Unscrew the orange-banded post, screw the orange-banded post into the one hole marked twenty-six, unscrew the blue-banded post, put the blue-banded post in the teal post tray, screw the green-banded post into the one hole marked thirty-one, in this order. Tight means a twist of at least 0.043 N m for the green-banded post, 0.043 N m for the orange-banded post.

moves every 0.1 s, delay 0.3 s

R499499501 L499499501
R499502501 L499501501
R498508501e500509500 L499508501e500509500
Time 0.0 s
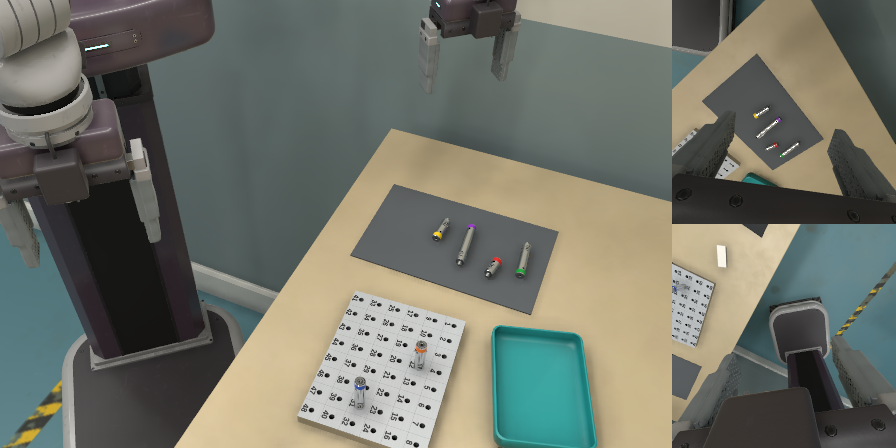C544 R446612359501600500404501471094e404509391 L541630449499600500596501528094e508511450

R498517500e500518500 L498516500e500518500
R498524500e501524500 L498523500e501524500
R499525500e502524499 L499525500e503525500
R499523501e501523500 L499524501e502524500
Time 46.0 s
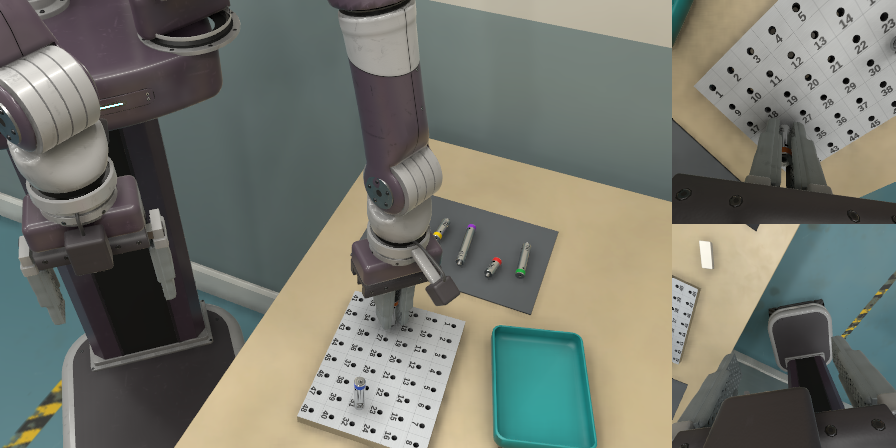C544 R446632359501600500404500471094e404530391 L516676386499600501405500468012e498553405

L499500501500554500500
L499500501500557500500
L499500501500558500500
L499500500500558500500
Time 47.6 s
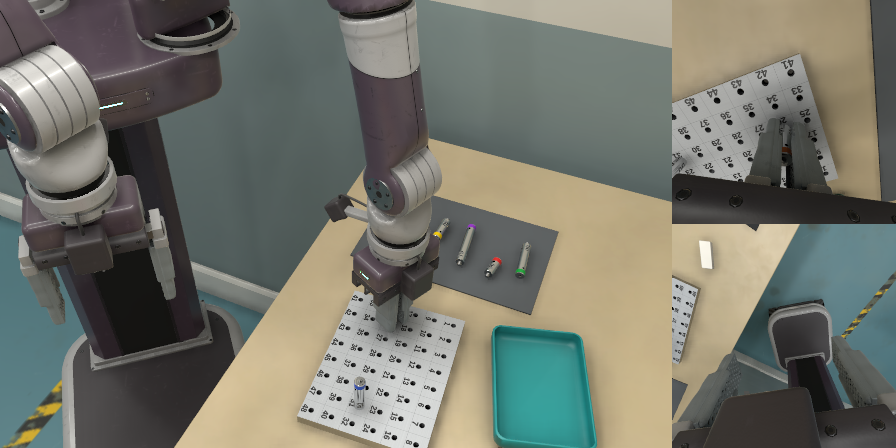C544 R446632359501600500404500471094e404530391 L516677386500600500585500553012e499554404

L498499501500557500500
L498499501500557500500
L499499501500557500500
L499499501500557500500
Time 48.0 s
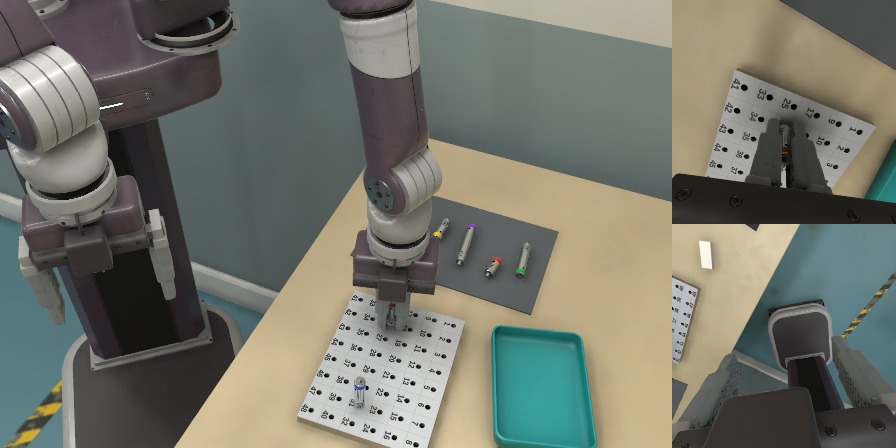C544 R446632359501600500404500471094e404530391 L516677386499600500597501474012e499554404

L499499501500557500500
L499499501500557500500
L499499501500557500500
L499499501500554500500
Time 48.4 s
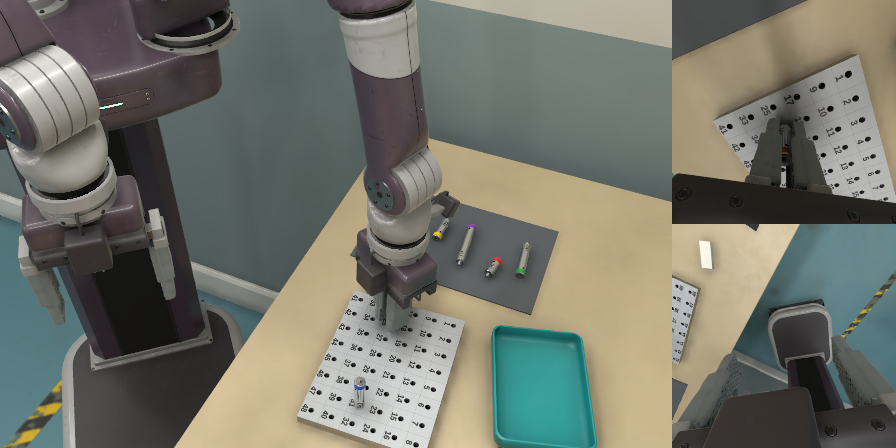C544 R446632359501600500404501471094e404529391 L516677386499600500546501411012e499554405

L499497501500534500500
L499496501500513500500
L499495501
hold
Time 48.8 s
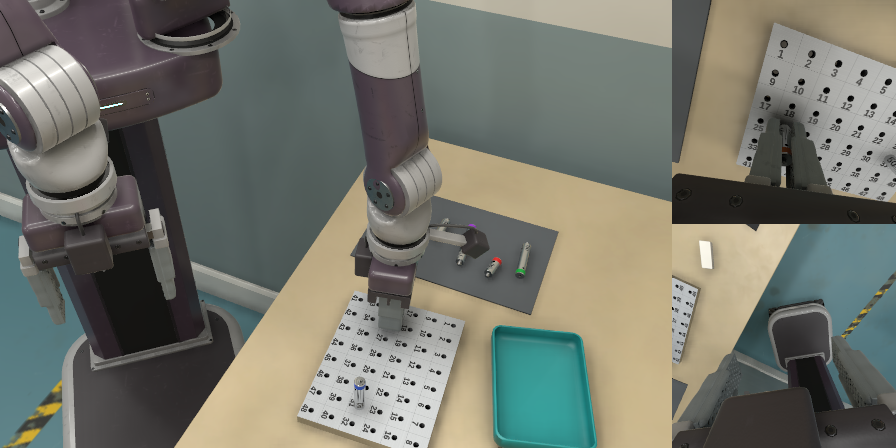C544 R446632359501600500404500471094e404530391 L516677386499600501471500404012e499554405

hold
L499496501
L499497501500500500510
L499498501
hold
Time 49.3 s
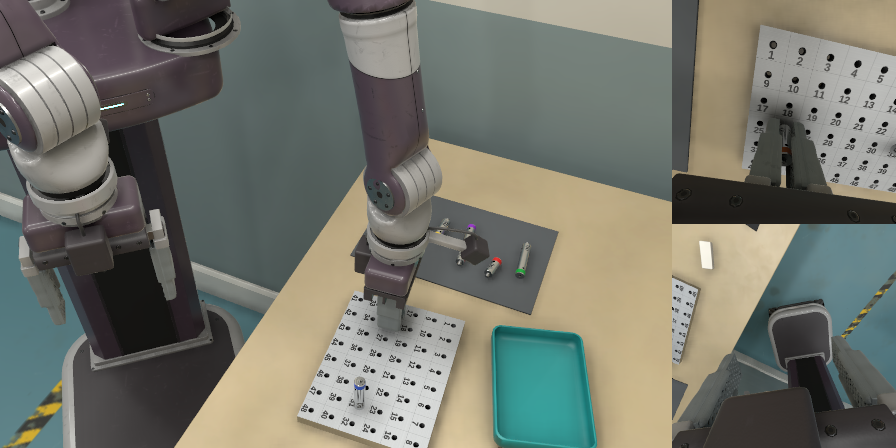C544 R446632358501600500404500471094e404529391 L516677386499600501466500406012e498554405

hold
L499499500500496500500
L499499500500477500500
L499499501500457500500
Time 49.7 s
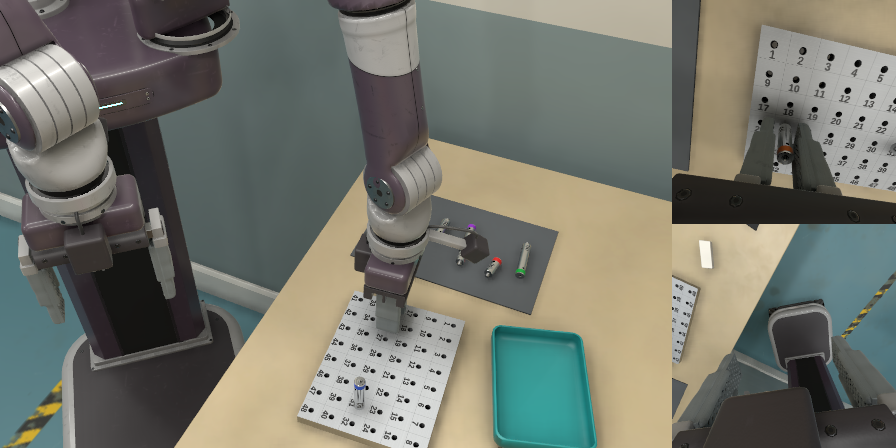C544 R446632359501600500404501471094e404529391 L516676387499600501466500406022e499554405

L499499501500446500500
L499499501500443500500
L499499500500442500500
L498499500500443500500
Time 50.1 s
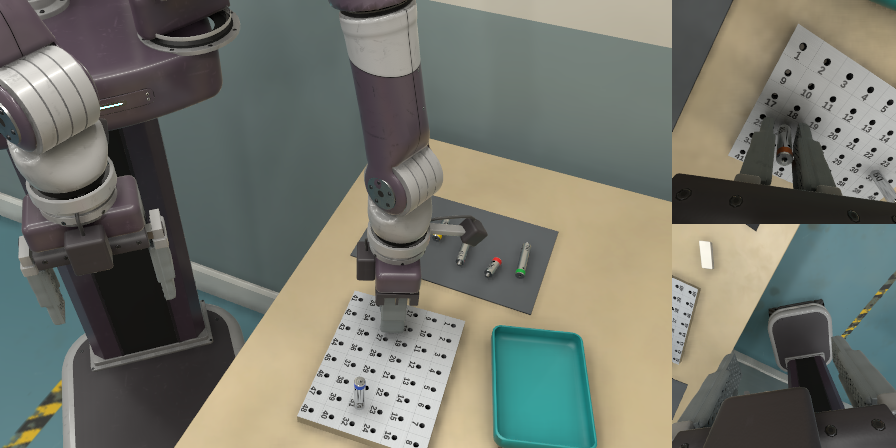C544 R446632359501600500404501471094e404530391 L516676387499600500507500400022e499554405

L498499501501443500500
L499499501501443500500
L499499501500443500500
L499499501500443500500
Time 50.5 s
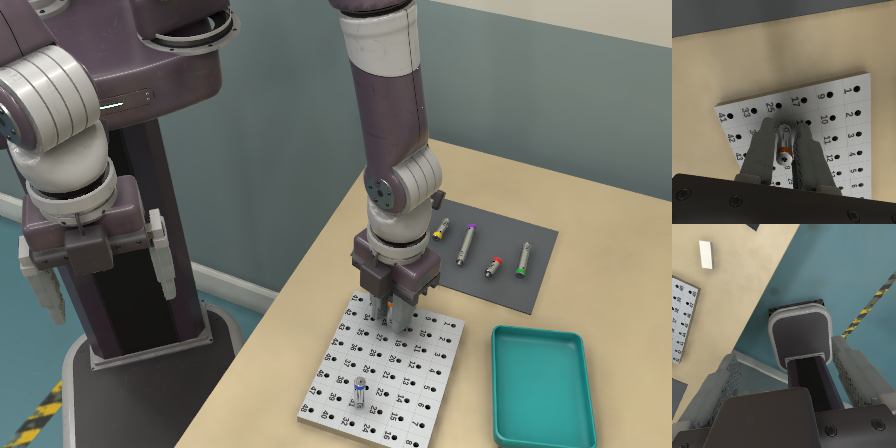C544 R446632359501600500404500471094e404530391 L516677386499600500578501438022e499554405

L499499501500443500500
L499499500500443500500
L498499500500443500500
L498499501500443500500
